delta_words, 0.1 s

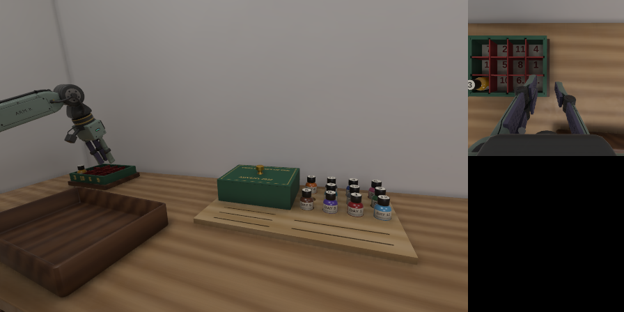R -494 175 838, 13 93 33, 92 1 -39, 33. Base. Camera 293, -1 23 97, 100 6 0

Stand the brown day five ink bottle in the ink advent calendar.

R right 54 down 1 near 23 tipnear 1 B500500500
